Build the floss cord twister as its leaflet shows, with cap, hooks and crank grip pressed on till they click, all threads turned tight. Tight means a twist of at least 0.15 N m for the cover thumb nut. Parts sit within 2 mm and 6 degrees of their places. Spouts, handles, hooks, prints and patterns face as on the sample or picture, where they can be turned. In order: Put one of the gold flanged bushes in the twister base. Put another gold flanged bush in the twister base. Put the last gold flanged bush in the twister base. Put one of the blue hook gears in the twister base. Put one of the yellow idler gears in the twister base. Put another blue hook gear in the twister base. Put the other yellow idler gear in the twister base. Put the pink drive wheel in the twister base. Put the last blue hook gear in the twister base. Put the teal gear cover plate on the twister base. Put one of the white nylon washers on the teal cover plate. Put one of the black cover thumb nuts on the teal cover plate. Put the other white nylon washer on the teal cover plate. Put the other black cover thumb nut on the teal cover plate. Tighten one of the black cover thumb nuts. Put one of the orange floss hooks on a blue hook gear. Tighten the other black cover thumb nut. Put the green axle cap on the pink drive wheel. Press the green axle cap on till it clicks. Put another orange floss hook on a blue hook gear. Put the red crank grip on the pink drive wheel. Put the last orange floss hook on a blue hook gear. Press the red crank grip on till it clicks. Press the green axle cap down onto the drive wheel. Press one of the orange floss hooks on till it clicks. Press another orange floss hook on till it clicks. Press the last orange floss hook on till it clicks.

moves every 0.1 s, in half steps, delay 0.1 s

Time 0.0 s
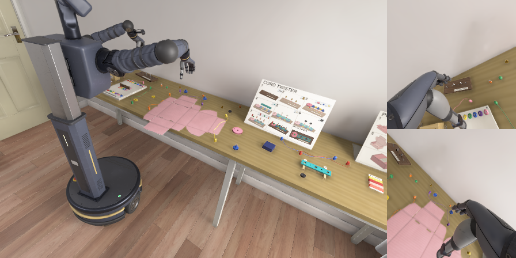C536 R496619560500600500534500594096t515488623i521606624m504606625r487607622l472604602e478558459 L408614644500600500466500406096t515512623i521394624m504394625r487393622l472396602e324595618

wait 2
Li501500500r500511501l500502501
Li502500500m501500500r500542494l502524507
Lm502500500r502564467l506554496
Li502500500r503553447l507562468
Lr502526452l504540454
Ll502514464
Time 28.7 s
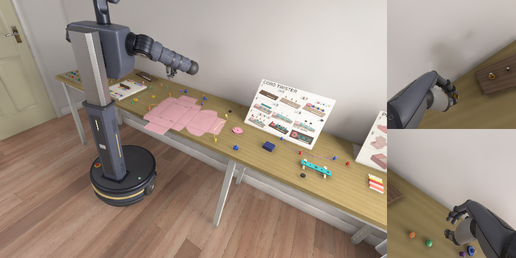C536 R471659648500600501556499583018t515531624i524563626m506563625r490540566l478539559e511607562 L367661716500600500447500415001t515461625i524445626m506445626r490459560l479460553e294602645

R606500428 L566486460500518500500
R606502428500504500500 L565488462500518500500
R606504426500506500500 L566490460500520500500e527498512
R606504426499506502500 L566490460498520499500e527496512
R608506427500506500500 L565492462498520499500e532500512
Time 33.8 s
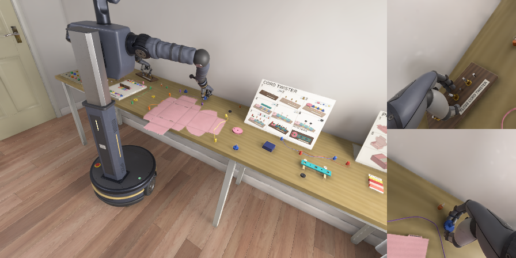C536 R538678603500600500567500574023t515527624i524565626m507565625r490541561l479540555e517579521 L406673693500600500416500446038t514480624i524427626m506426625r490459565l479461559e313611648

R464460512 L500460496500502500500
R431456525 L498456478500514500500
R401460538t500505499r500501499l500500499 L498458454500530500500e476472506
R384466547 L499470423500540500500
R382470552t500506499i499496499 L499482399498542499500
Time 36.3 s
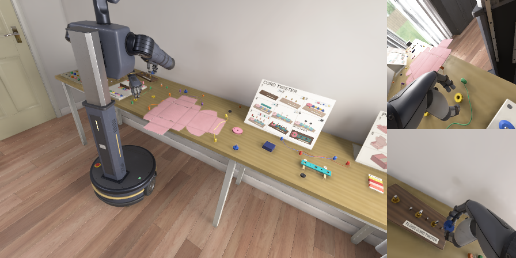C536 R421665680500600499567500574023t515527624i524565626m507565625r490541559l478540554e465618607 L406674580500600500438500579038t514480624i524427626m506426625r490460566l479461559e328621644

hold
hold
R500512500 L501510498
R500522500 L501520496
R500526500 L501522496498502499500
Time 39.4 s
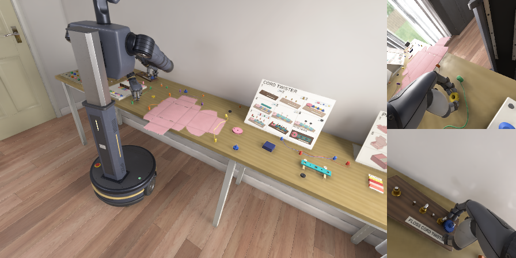C536 R421675680500600500567500574042t515518624i524576625m507575625r490541563l478540557e463622605 L406680579500600500438500579018t515471624i524438625m507437625r490459561l479461555e327624642

R500456500r500500502e511480511 L500488500
R518444492500506500500l501499502e523476506 L500484500500498500500
R544434480500514500500r500499502e540478496 L500480500500494500500
R573432465500522500500e558482483 L502480507500490500500
R594436454500524500500e573482470 L503480514500486500500
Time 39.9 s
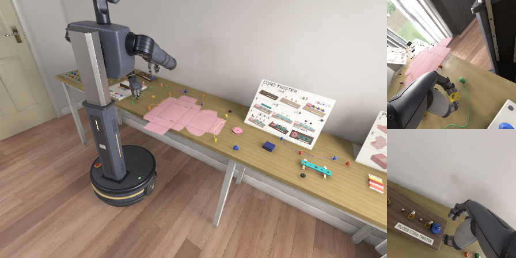C536 R430660676500600500574500568042t515518624i524576625m507575625r490541566l479539559e472617605 L406675580500600500435500576018t515471624i524438625m507437625r490459561l479460555e326623643

R608442446500522500500 L503478520500482500500
R611446443498520499500 L504478529500480500500
R610452439498520499500 L504482536500478500500
R609456436498520499500e577478437 L504482542500476500500
R610458434498520499500e574472434 L503484544500478500500
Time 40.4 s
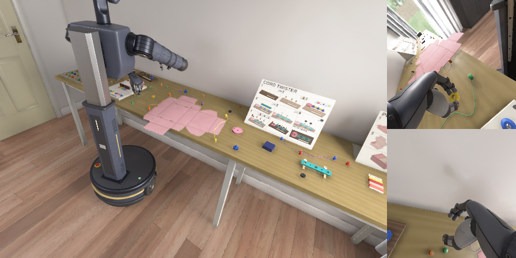C536 R459646661500600501585500552042t515518624i524576625m507575625r490540566l479539559e493612591 L407670588500600499422501562018t515471624i524438625m507437625r490459561l479460555e320621644

R610458434500518500500e570472426 L504484546502478501500
R609460430500518500500e567470418 L504486546502478501500
R608462427498518499500 L506486547500478500500
R606464426498518499500 L506488547500480500500
R604466426498518499500 L503488548500480500500
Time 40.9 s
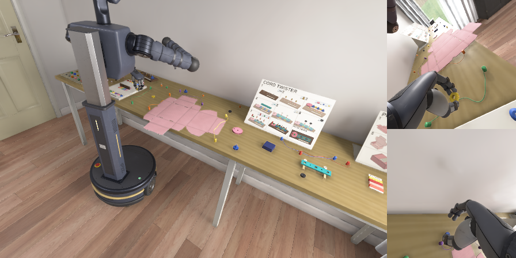C536 R488635642500600500593500537042t515518624i524576625m507575625r490540566l479539559e510604569 L409666601500600500411500546018t515471624i524438625m507437625r490459561l479460555e315618645

R605468424500520500500 L503488548500480500500
R604470421500518500500 L505490549500480500500
R603470419498518499500e529436393 L505490549502480501500
R600470415498518499500 L503490548502480501500
R599472413500518500500 L505490549500480500500
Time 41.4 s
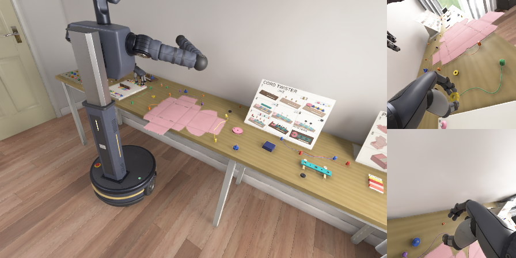C536 R516627621500600500598500521042t515518624i524576625m507575625r490540566l479539559e519590541 L410663614500600500404500528018t515471624i524438625m507437625r490459561l479460555e311615645

R597474412500518500500 L505492549500480500500
R595476410500518500500 L505492549501480498500
R594478407500518500500 L503492548501480498500
R591480404500518500500 L503492548500480500500e494488504
R588482401498516499500 L503492548500480500500
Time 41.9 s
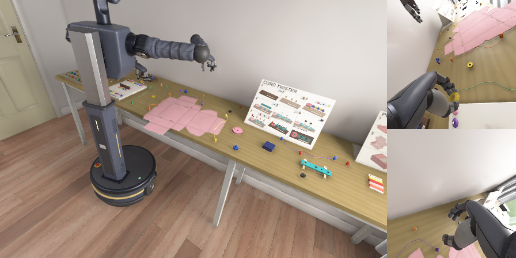C536 R541621597500600500600500505042t515518624i524576625m507575625r490540566l479539559e515569514 L411661627500600500401500510018t515471624i524438625m507437625r490459561l479460555e308613645

R587484398498516499500 L505492549500480500500
R583488397500516500500 L505492551500480500500
R578490393501516498500 L505492551502482501500
R575492389501516498500 L505494549502482501500
R572496386500516500500e466476460 L505492549500480500500
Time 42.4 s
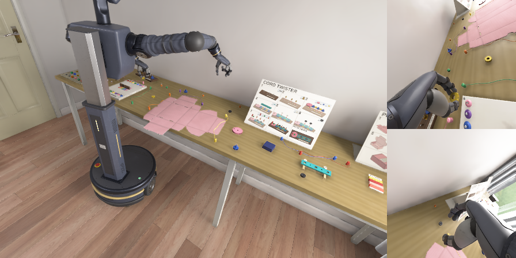C536 R563618569500600500600500490042t515518624i524576625m507575625r490540566l479539559e504553499 L412659640500600500400500492018t515471624i524438625m507437625r490459561l479460555e308612646

R567500384500514500500 L505494549500480500500
R561504382498512499500 L505494549500480500500
R556508378498510499500 L505494549500480500500
R548512377501508498500 L505494551502480501500
R540516374501504498500 L505496549502480501500
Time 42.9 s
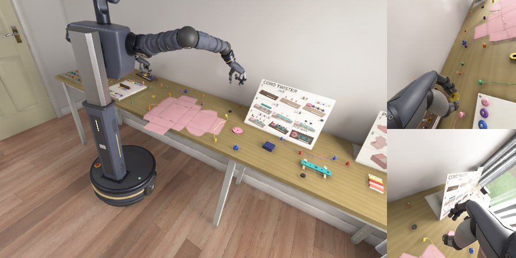C536 R579620537500600500598500480042t515518624i524576625m507575625r490540566l479539559e496550490 L413658653500600500403500474018t515471624i524438625m507437625r490459561l479460555e310611647

R535522372 L506496547501480498500
R528528372 L503496548501478498500
R518534372 L503498548500478500500
R509540373 L505498549500478500500e514492507
R499546376 L505498549500478500500
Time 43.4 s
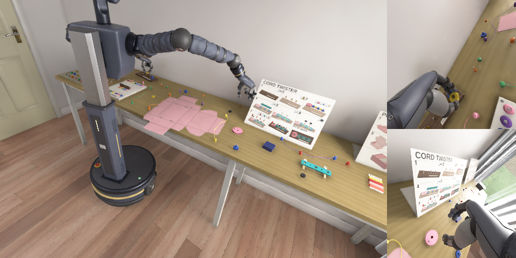C536 R586628503500600500598500479042t515518624i524576625m507575625r490540566l479539559e490553483 L415657666500600500411500455018t515471624i524438625m507437625r490459561l479460555e312611648

R491554379 L505498549502478501500
R484560383 L504500546502478501500
R478568387 L502502546500478500500
R471576395 L504504542500478500500
R465586404 L504508536500478500500
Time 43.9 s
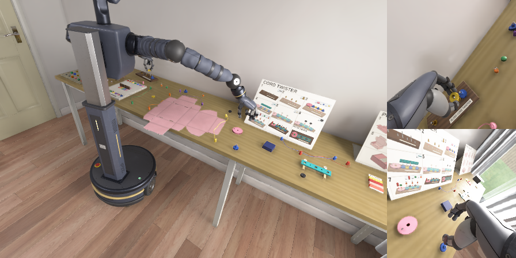C536 R582645472500600501598500479042t515518624i524576625m507575625r490540566l479539559e484565474 L416657679500600500421500438018t515471624i524438625m507437625r490459561l479460555e317611649

R464592420 L504510529501480498500
R467596439 L502512522501482498500
R478582462 L500512517502484501500
R488556481 L501512509502488501500
R496528494 L500510504500494500500
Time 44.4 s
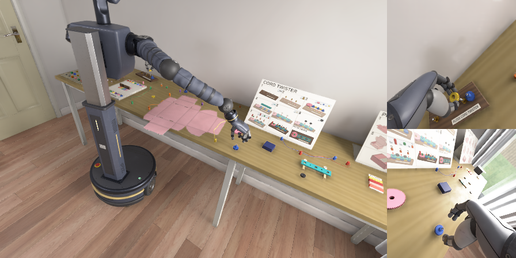C536 R575667458500600501598500479042t515518624i524576625m507575625r490540566l479539559e480583471 L416660684500600501432501427018t515471624i524438625m507437625r490459561l479460555e320613648

R498510499
hold
hold
hold
R502510505 L501508498
R504520508 L501518498
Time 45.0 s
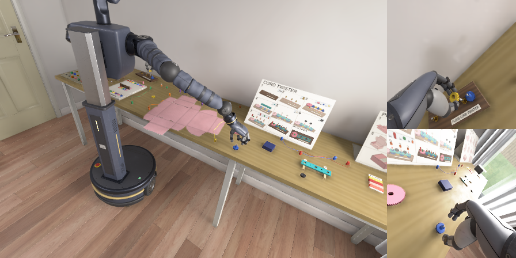C536 R575669458500600500598500479042t515518624i524576625m507575625r490540566l479539559e481584472 L416661684500600500433500426018t515471624i524438625m507437625r490459561l479460555e321613648

R502524505 L500524500
R499526502 L502522501
R500526500 L500524500
R500526500 L500528500
R500526500 L500528500
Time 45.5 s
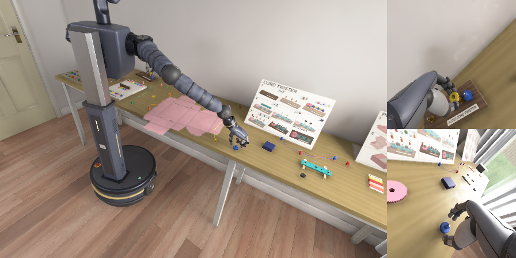C536 R575675459500600500598500479042t515518624i524576625m507575625r490540566l479539559e482590473 L417667684500600500433500426018t515471624i524438625m507437625r490459561l479460555e321616646

R500524500 L500524500
R500514500 L500516500
L500512500
L500512500
L498514499
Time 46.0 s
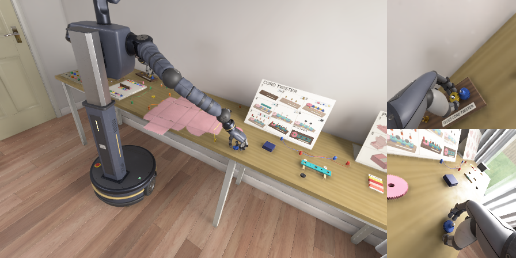C536 R575679459500600500598500479042t515518624i524576625m507575625r490540566l479539559e482593474 L417672684500600500433500426018t515471624i524438625m507437625r490459561l479460555e322618645

R499500502 L498514499e502498501
L500512500
L500508500
hold
hold
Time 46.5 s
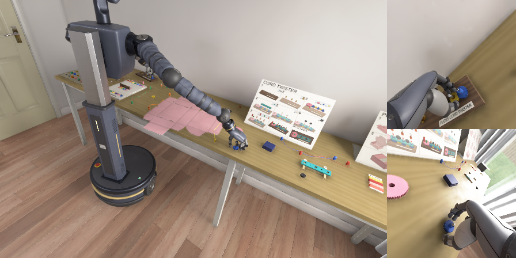C536 R575679459500600500598500479042t515518624i524576625m507575625r490540566l479539559e482592474 L417675684500600500433500426018t515471624i524438625m507437625r490459561l479460555e322619645

Rt500504500i500496500m500496500 Lt500496499i500501500
Rt500512500i500489500m500488500 Lt500499500m500501500
Rt500512500i500489500 Lt500501500i500499500m500499500
Rt501502500i500499500m500499500 Lt500502500i500498500m500498500
Rt501505499i500499500m499499499r500500498l500500498 Lt500503500i500496500m500496500
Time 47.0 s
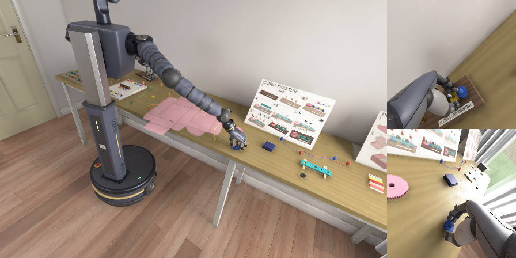C536 R575679459500600500598500479025t515527625i524566625m507566626r490540566l479539559e482592474 L417675684500600500433500426021t515472624i524437626m507436625r490459561l479460555e322619645

Rr500500497 Lt500504500i500495500m500495500
Rt500506498i500496499m500496499l501500497 Lt500506500i500491500m500492500r500500502l500500502
Rt500504499r500500497 Lt500505500l500501504
Rt500504499m500496499r500500497l500500498
Ri499499500l500500498 Lr500500502
